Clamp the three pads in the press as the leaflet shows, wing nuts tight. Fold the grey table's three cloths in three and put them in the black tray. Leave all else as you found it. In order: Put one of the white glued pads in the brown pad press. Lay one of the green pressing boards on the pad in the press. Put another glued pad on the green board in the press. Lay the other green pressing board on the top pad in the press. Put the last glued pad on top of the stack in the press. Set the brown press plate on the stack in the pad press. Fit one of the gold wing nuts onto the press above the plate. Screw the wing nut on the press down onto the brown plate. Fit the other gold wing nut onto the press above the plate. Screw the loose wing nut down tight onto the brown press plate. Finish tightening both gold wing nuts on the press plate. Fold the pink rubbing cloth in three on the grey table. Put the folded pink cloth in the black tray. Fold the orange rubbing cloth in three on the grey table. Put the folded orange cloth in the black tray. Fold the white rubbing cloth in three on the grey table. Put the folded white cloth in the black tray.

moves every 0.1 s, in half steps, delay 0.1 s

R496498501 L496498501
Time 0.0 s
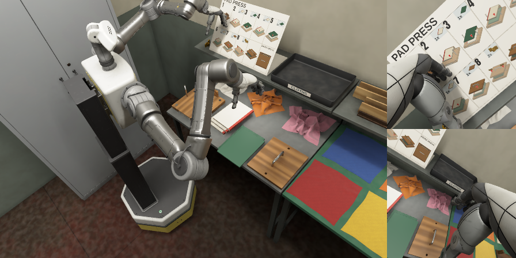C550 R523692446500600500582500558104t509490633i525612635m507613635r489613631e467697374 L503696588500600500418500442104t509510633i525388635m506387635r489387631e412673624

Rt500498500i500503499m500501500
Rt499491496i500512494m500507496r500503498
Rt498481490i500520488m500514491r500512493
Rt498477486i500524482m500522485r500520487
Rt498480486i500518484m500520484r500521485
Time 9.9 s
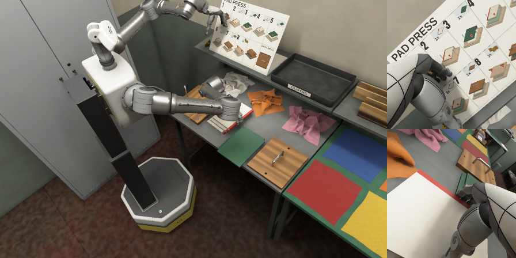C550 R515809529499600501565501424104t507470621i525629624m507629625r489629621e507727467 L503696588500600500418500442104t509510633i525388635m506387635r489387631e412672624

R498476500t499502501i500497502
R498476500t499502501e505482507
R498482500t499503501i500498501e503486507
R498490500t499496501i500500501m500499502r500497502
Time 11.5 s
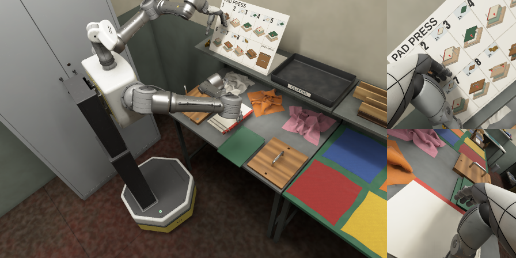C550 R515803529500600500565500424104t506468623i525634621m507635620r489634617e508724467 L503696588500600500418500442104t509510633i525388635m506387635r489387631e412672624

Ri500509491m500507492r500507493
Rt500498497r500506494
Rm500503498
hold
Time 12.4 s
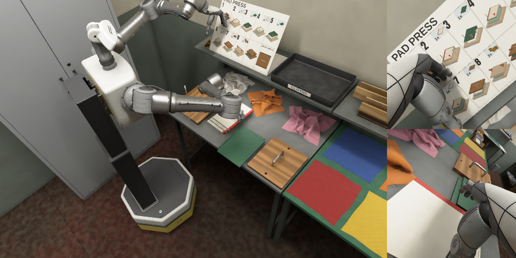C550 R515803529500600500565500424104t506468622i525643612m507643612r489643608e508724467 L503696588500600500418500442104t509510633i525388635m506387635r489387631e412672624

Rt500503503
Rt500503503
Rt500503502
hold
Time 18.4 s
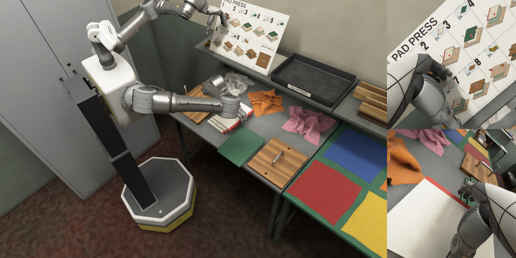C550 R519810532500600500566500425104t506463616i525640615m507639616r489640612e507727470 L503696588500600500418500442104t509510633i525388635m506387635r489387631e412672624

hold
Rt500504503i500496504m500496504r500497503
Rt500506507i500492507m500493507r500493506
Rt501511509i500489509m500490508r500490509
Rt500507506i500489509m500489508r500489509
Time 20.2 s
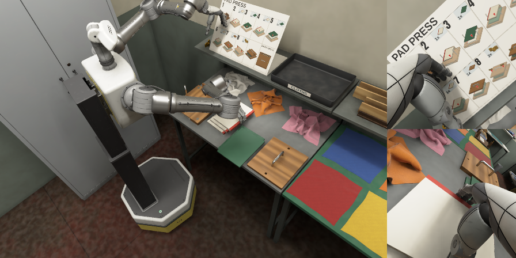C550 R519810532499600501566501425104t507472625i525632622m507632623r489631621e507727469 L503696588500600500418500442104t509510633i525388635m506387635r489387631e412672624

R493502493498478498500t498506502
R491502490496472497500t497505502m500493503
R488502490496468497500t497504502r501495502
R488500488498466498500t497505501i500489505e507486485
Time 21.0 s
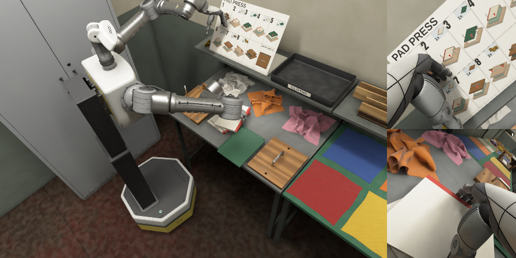C550 R517809529499600501589501453104t507473625i525632622m507632623r489632620e509722462 L503696589500600500418500442104t509510633i525388635m506387635r489387631e412672624

R485502483498464498500t496504501i500490505
R488502486498464498500t496504501
R490502488498464498500t496504501
R489502490500462498500t496504501m500493502e504482478
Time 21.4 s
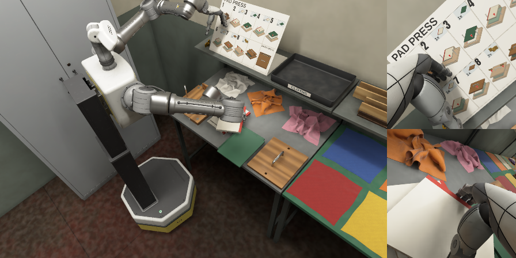C550 R514809526499600500598501480104t507472625i525631622m507631623r489631620e510719453 L503696588500600500418500442104t509510633i525388635m506387635r489387631e412672624

R491502492500462498500t496504501e504482478
R493502495500462498500t496504501
R494502497500464498500t496504501
R494502497500464498500t496504501i499489505
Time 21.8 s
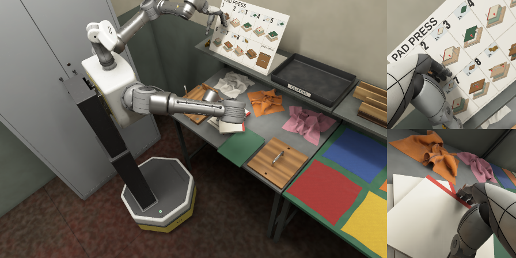C550 R513809525499600500600501506104t507472625i525631622m507631623r489631620e511715448 L503696588500600500418500442104t509510633i525388635m506387635r489387631e412672624

R494502497500464498500t496504501
R494502497500462498500t496504501e500486478
R496502497500462498500t496504501
R496502499500462498500t496504501i500489505
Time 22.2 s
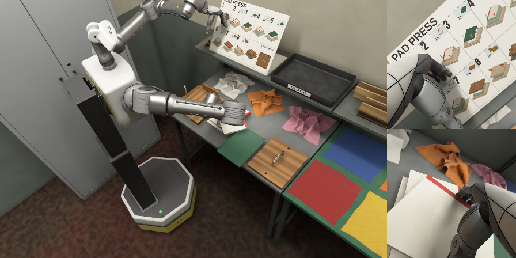C550 R512809524499600500596501527104t507472625i525631622m507631623r489631620e511713445 L503696588500600500418500442104t509510633i525388635m506387635r489387631e412672624

R496502499502464498500t496504501e499488482
R496502497502464498500t496504501
R496502497502462498500t496504501m501492503
R496502497500462498500t496504501
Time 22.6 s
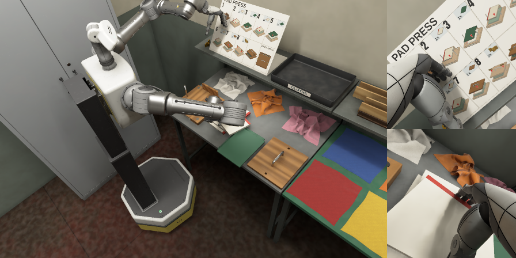C550 R512810524499600499585501553104t507472625i525631622m507631623r489631620e511709440 L503696588500600500418500442104t509510633i525388635m506387635r489387631e412672624

R496502497500470498500t496504501
R498502498502484498500t496504501
R498502498t496504501
Rt496504501m500493502
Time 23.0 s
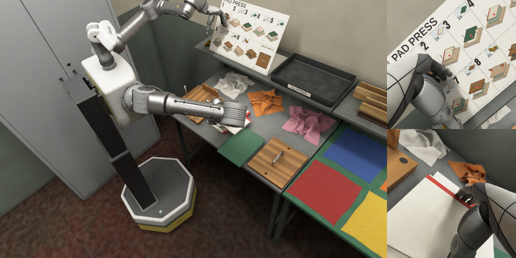C550 R511809524499600499575501566104t507472625i525631623m507631624r489631620e510707438 L503696588500600500418500442104t509510633i525388635m506387635r489387631e412672624

Rt496504501
R498502500500490498500t496504501i499488505r500496502
R496502497500476498500t496504501e500492498
R496502497502466498500t496504501
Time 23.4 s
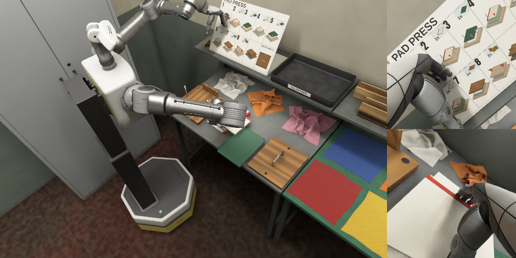C550 R511809524499600499571501571104t507472625i525631622m507631624r489631620e511706437 L503696588500600500418500442104t509510633i525388635m506387635r489387631e412672624

R496502497502464498500t496504501i500489505
R496502497502464498500t496504501
R496502497502462498500t496504501
R498502498502462500500t496504501
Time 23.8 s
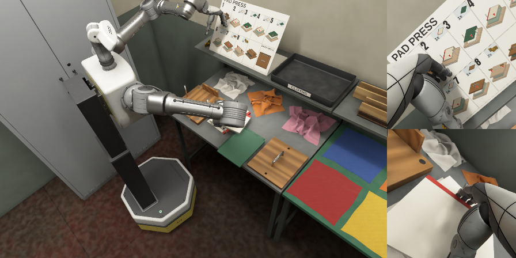C550 R511809524500600499551501586104t507472625i525631623m507631624r489631620e510704435 L503696588500600500418500442104t509510633i525388635m506387635r489387631e412672624

R498502498502462500500t496504501
R498502498502462498500t496504501
R497502495502464498500t497504501
R499502496502464500500t497504501
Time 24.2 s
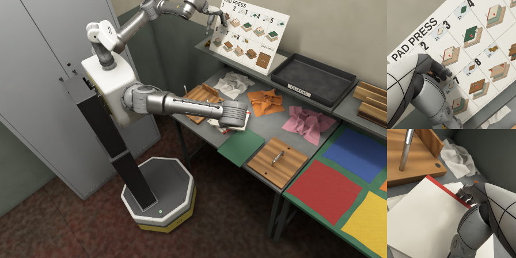C550 R510810523500600499528501596104t507472625i525631623m507631624r489631620e510701433 L503696588500600500418500442104t509510633i525388635m506387635r489387631e412672624

R498502498502462500500t497504501
R500502498502462500500t497504501
R498502498502464500500t497504501
R496502497502464500500t497504501
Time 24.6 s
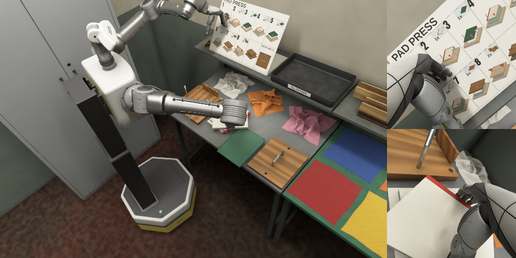C550 R510809523500600499503501600104t507472625i525631622m507631624r489631620e510700434 L503696588500600500418500442104t509510633i525388635m506387635r489387631e412672624

R496502497502462500500t497504501
R498502498502462500500t497504501
R500502498502462500500t497504501r500495502
R498502498502462500500t497504501
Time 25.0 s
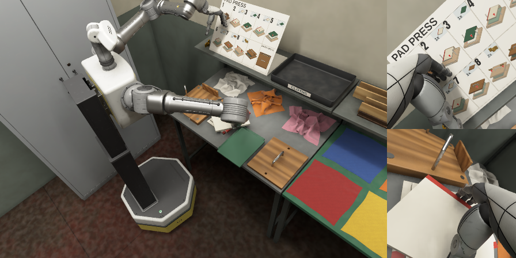C550 R510809522500600499477501597104t507472625i525631622m507631624r489631620e511699437 L503696588500600500418500442104t509510633i525388635m506387635r489387631e412672624

R498502498502464500500t497504501e503516517
R496502497500464500500t497504501
R496502497500464502500t497504501
R498502498500466502500t497504501
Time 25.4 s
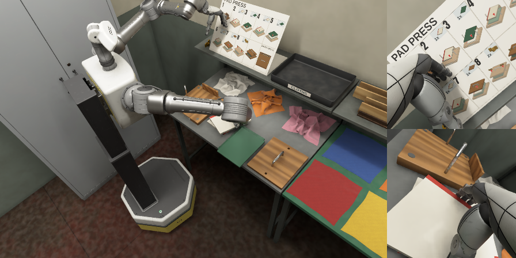C550 R510810522500600500454500589104t507472625i525631622m507631624r489631620e512701439 L503696588500600500418500442104t509510633i525388635m506387635r489387631e412673624

R498502498500468500500t497504501
R498502500498470500500t497504501
R498500500498474500500t496504501
R498500498498478500500t496504501
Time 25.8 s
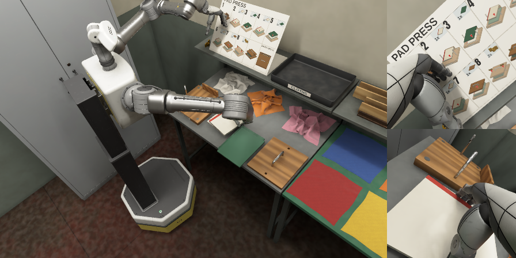C550 R511810522500600500437499578104t507472625i525631622m507632624r489631620e512701443 L503696588500600500418500442104t509510633i525388635m506387635r489387631e412673624

R498502498498482500500t496504501
R498502500500486500500t496504501
R496502499500492500500t496504501
Rt496504501
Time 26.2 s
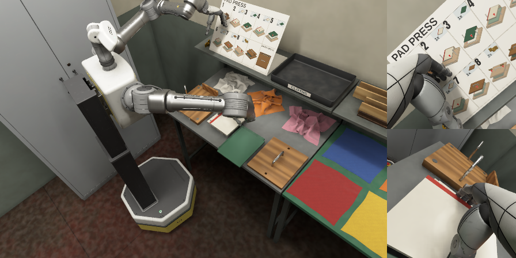C550 R511810521500600500431500572104t507472625i525631622m507631624r489631620e512701445 L503696588500600500418500442104t509510633i525388635m506387635r489387631e412673624

Rt496504501
R498502500t496504501
Rt498502501i500495503m500496501r500498501
Rt500501500i500500501m500500501r499500500
Rt500499500i500501500m500501500r500501499
Ri500501499m500501499
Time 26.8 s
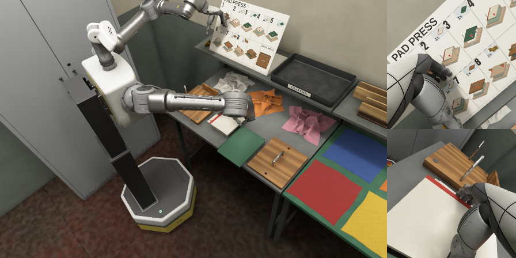C550 R511809521500600499431501572104t507472625i525633622m507633624r488632620e513701445 L503696588500600500418500442104t509510633i525388635m506387635r489387631e412673624

Rt500498499i500500499m500500498r500501499
Rt500498498i500500498m500501498r500501499
Rt500497494i500504495m500504495r500504496
Rt500494492i500507492m500507493r500507493
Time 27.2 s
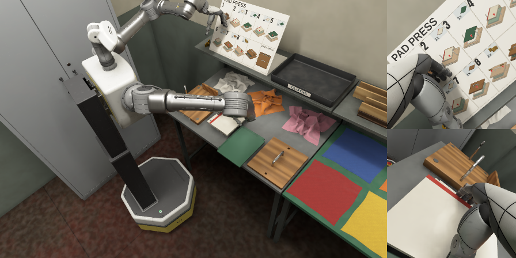C550 R511810521500600500430500572104t506468622i525634620m507634621r489634618e513701445 L503696588500600500418500442104t509510633i525388635m506387635r489387631e412673624

Rt500495493i500506495m500505496r500505494
Rt500495493i500501499m500502498
Rt500497497
Rt500497498m500499500
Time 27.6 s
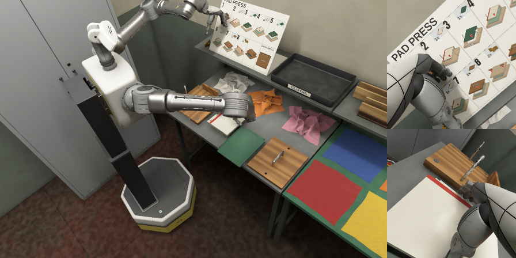C550 R511810521500600500430500572104t506466618i525639615m507639616r488639612e513701445 L503696588500600500418500442104t509510633i525388635m506387635r489387631e412673624

Rt500497498
Rr500500501
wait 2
R498474498
R499452492
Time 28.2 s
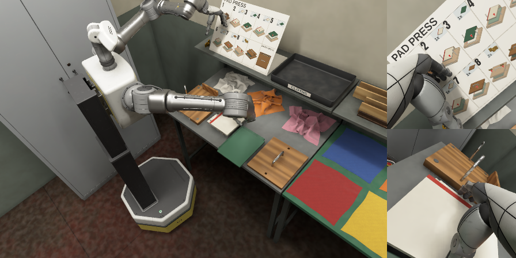C550 R511810521500600500430500572104t506463616i525639615m507639616r489639613e512700445 L503696588500600500418500442104t509510633i525388635m506387635r489387631e412673624

R503434480
R505432468
R511432461
R511436457
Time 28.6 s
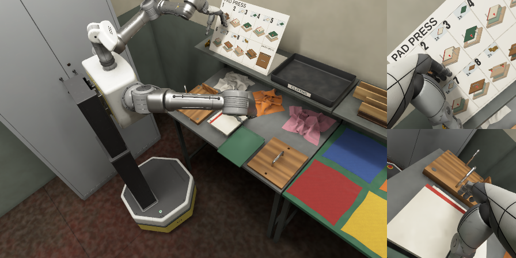C550 R512797516500600500430500572104t506463616i525639615m507639616r489639613e511690437 L503696588500600500418500442104t509510633i525388635m506387635r489387631e412673624

R511444461
R508450467
R505458472
R504466478
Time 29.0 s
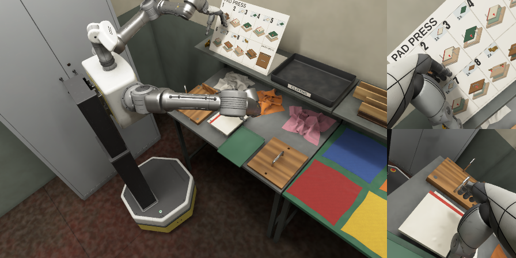C550 R515786508500600501430500572104t506463616i525639615m507639616r489639613e509682429 L503696588500600500418500442104t509510633i525388635m506387635r489387631e412673624

R502480486
hold
hold
hold
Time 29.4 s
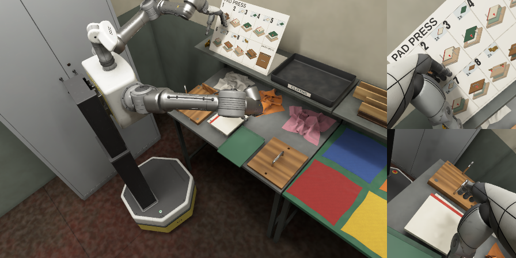C550 R515782506500600500430500572104t506463616i525639615m507639616r489639613e508681428 L503696588500600500418500442104t509510633i525388635m506387635r489387631e412673624

R496498501
Rt501511508i500503499m500502501
Rt507553521i502508496m499507501r499503499
Rt515598513i503510494m499519499r497506499
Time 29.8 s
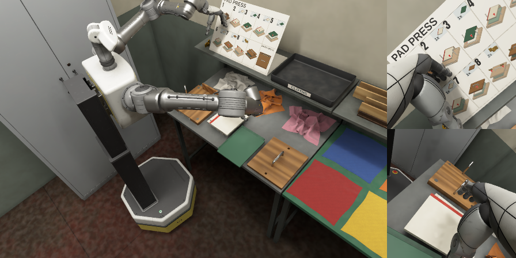C550 R515782506500600500430500572104t506469621i525641615m507640617r488639613e508681428 L503696588500600500418500442104t509510633i525388635m506387635r489387631e412673624

Rt521618484i503510493m498524492r494513496
Rt517587470m499514495r494511496
Rt511548470m499503499
Rt505518484i501503497m500500501r498503498
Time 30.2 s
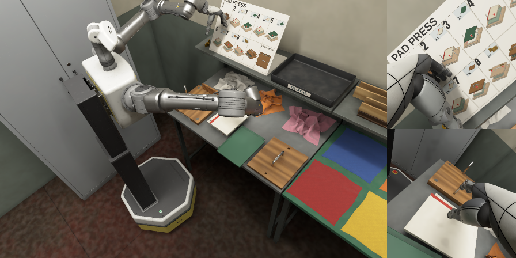C550 R515783506500600500430500572050t527592614i528652607m505664611r482653608e508681428 L503696588500600500418500442104t509510633i525388635m506387635r489387631e412673624

Rt502508491m500501500r499503497
Rt501504496m501490509
Rm501488511r500501499
Rt500501499m501488511
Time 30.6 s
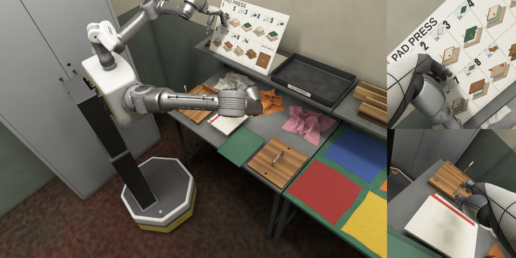C550 R515783506500600500430500572037t530604602i529654605m505658617r481656605e508681428 L503696588500600500418500442104t509510633i525388635m506387635r489387631e412673624

Rm501487509
Rm501487509
Rm500490506
Rm500492504
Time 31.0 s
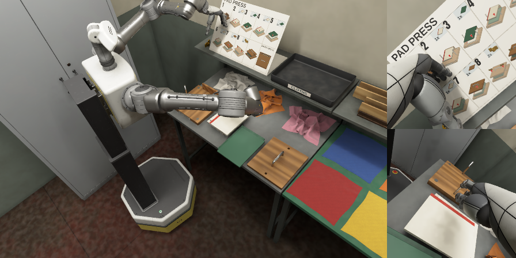C550 R515783506500600500430500572028t530604601i529655605m506642630r481656605e508681428 L503696588500600500418500442104t509510633i525388635m506387635r489387631e412673624

hold
Rm500496501
Rm500496501
hold
Rm500496500
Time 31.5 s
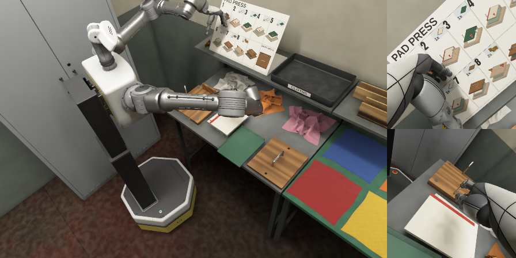C550 R515783506500600500430500572023t530604601i529655605m506632633r481656605e508681428 L503696588500600500418500442104t509510633i525388635m506387635r489387631e412673624

Rm500496500
Rm500496500 L494500499500502500500
R498498500503494496500 L480512488500508500500
R500498500505490495500 L462528475500518500500
R500498500507486493500 L447542465500526500500
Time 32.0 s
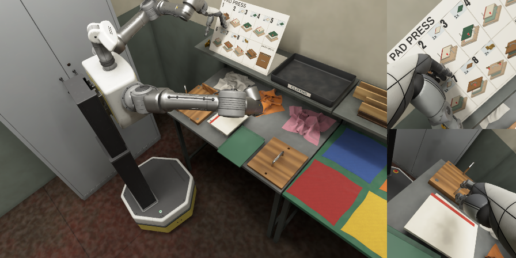C550 R516783506501600502428500569021t530604601i529655605m506628633r481656605e508681428 L499699586500600500415500447104t509510633i525388635m506387635r489387631e410675626

R502498500508484491500 L438548457500530500500
R502498498510482489500 L437556455498534500500
R502498498510480489500 L441560455498538502500
R502498498510478488500 L453560466500540502500e469544527
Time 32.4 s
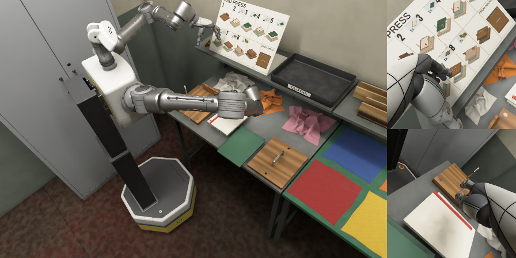C550 R517783506507599509419501559021t530604601i529655605m506628633r481656605e507682426 L488710577501600501405501469104t509510633i525388635m506387635r489387631e404683632

R504498501512476488500 L468560474500540502500
R502498500512476488500 L477560482498540502500
R502498500512478488500 L483560483498540502500
R502498500510478488500 L482558485498540500500
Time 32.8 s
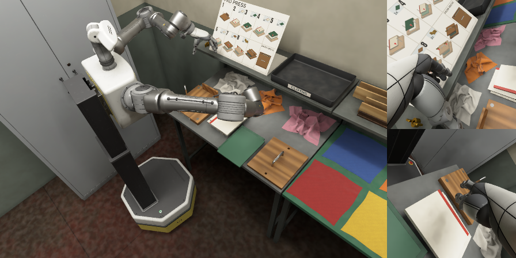C550 R518782507514597520411503545021t530604601i529655605m506628633r481656605e507683425 L483722572500600501400500497104t509510633i525388635m506387635r489387631e399692636

R502498500510478488500 L482558485498540500500
R502496500512478488500 L482558487498540500500
R502496500512478488500 L482556485500540500500
R502498500510478488500 L484554485502538498500
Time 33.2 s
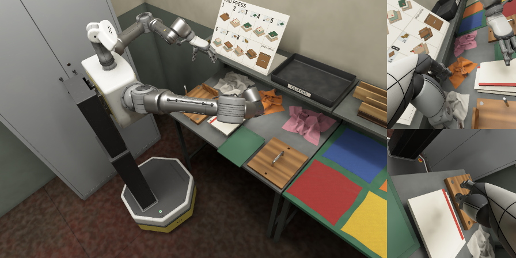C550 R519782507518594530405508531021t530604601i529655605m506628633r481656605e507684423 L480735569500600501403500526104t509510633i525388635m506387635r489387631e394701638

R502496502510478488500 L488546486503538496500
R502496502512478490500 L494532489507536493500
R502496502512478490500 L502518490514534490500
R500496502512476488500 L506508489516532489500
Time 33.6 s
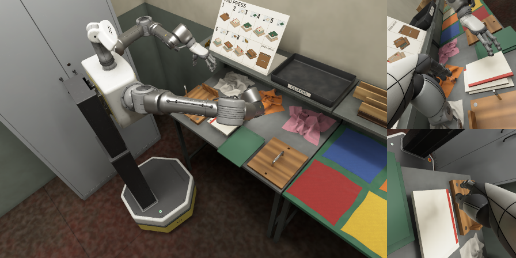C550 R520782508520589541402514516021t530604601i529655605m506628633r481656605e506686422 L479742567505600506414501551104t509510633i525388635m506387635r489387631e393705638

R500496502510476488500 L510502491518532487500
R500496502510478488500 L509502493519532485500
R502496502512478488500 L507502493519532485500
R500494502512478488500 L508502491516532487500
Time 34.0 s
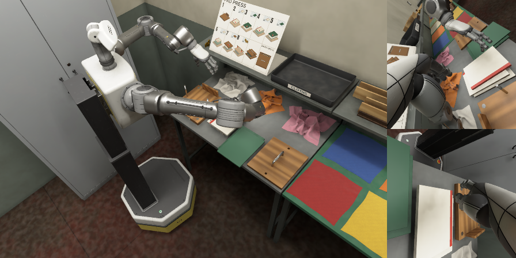C550 R521781508520584550402521503021t530604601i529655605m506628633r481656605e506686421 L482743565516597516426501567104t509510633i525388635m506387635r489387631e395704638

R500494502512478488500 L508500489518532487500
R498494502512478488500 L508500487519532485500
R500494502510478488500 L508500487519532485500
R499494504510478488500 L508502489518530487500
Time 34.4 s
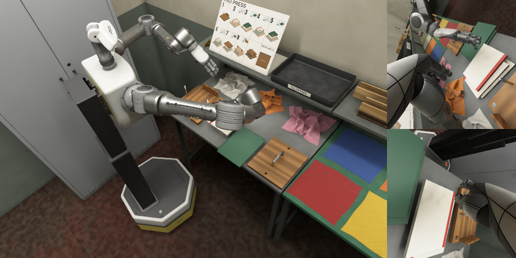C550 R521780509518578560405530489021t530604601i529655605m506628633r481656605e505687419 L485743563530592524443497582104t509510633i525388635m506387635r489387631e397703637

R499494504512478488500 L508500489518530487500e511486496
R497494504512478490500 L508500487517532485500e511486494
R496494501510478489500 L508500487519532485500
R497494504512476488500 L508500487519532485500
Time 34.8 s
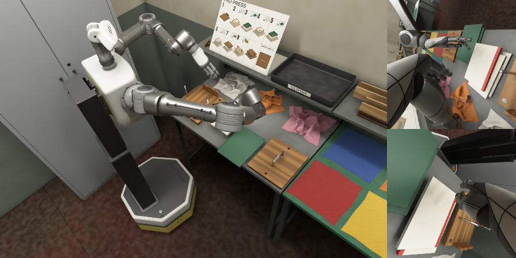C550 R521779510512571570412540475021t530604601i529655605m506628633r481656605e505688418 L488743560547584527465489593104t509510633i525388635m506387635r489387631e399700636

R497496504512476488500 L509502485518532487500
R498494502512478488500 L509500485518532487500
R496492501510478488500 L507500485519532485500
R496492501510478488500 L505500485519532485500
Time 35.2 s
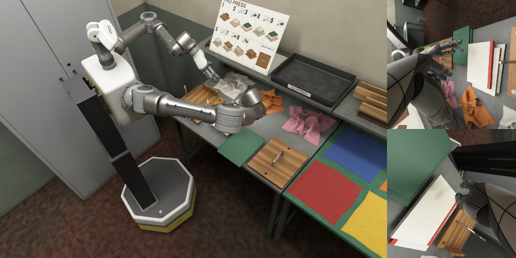C550 R521778511506563577421550465021t530604601i529655605m506628633r481656605e504689417 L491743557561575526486478597104t509510633i525388635m506387635r489387631e402697634

R495494503512478488500 L505500483516532487500
R495494503512478488500 L507498483516532487500
R496494501512478488500 L507500483519532485500
R496492501512478488500 L505500483519532485500
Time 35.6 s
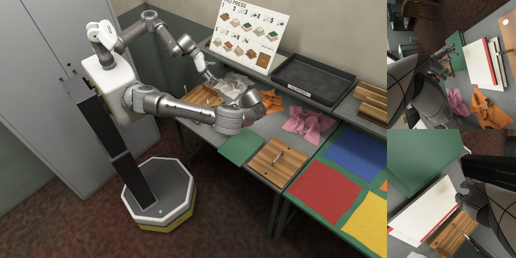C550 R520777512498556583432559458021t530604601i529655605m506628633r481656605e504690416 L494743553573565519505466594104t509510633i525388635m506387635r489387631e404694633

R494492501512478488500 L503500482518532487500
R494492501510478488500 L503500482518532487500
R494492501510478488500 L503500482519532485500
R494492501512478488500 L503502482519530485500
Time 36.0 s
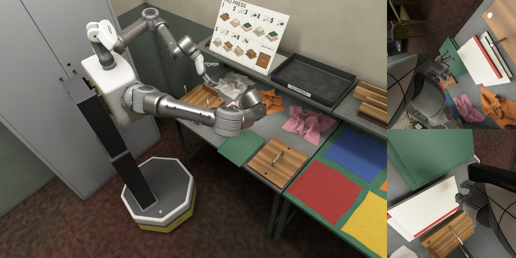C550 R520775512489550586444569453021t530604601i529655605m506628633r481656605e503691414 L496743549583555509522452585104t509510633i525388635m506387635r489387631e406691631

R494494501512478490500e501502504 L503500480518532487500
R494494501512476490500 L503500480518532487500
R494492501510478488500 L503500482518532487500
R492492501510478488500 L501502482519532485500
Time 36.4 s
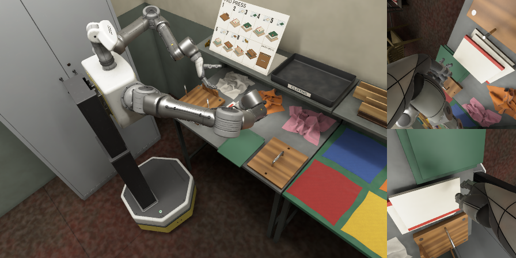C550 R518774512478544587458576451021t530604601i529655605m506628633r481656605e503691414 L497744545589546497535439571104t509510633i525388635m506387635r489387631e409687629

R492492499512478488500 L499502480519532485500
R492494499512478488500 L499502480518532487500
R492494499512478488500 L499502480518532487500
R492494499512478488500 L499502482519530485500
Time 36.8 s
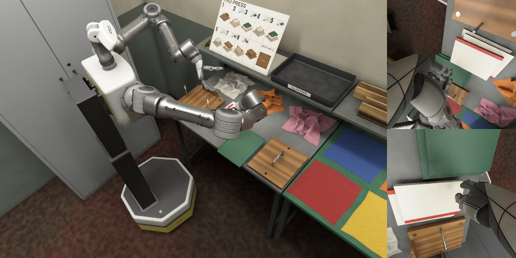C550 R517773512468539586473584452021t530604601i529655605m506628633r481656605e502691413 L498744540590539481542426552104t509510633i525388635m506387635r489387631e412682626

R492492499512478488500 L499502482519530485500
R492492499510478488500 L497504481518532487500
R492494499510476488500 L497504481518532487500
R492494497512476488500 L497504481518532487500
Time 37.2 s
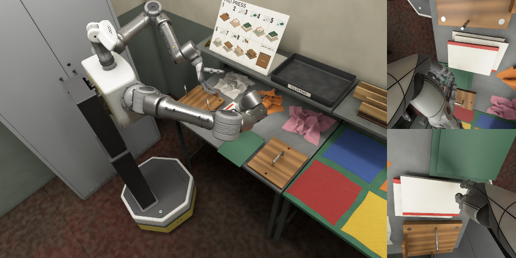C550 R515772511457535583488589456021t530604601i529655605m506628633r481656605e502692412 L498745535588533466544416532104t509510633i525388635m506387635r489387631e415678623

R490492496512478488500 L497504481518532487500
R490494496510480489500 L497504481519532485500
R492494499510480489500 L495504481519532485500
R492494499510480489500 L495506483518530487500
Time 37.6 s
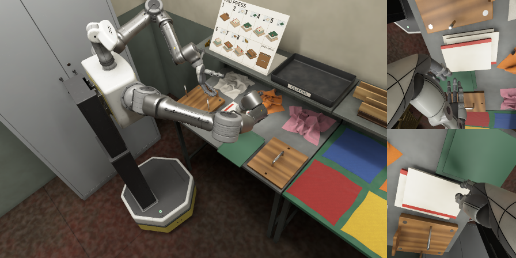C550 R514771510447533578502593463021t530604601i529655605m506628633r481656605e501693411 L498746530581530450540409510104t509510633i525388635m506387635r489387631e417673619

R492494497510482489500 L495506483518530487500
R492494497510484491500 L494506485516528489500
R492494497507484493500 L494504487516526489500
R494496497507486493500 L496504487514524490500
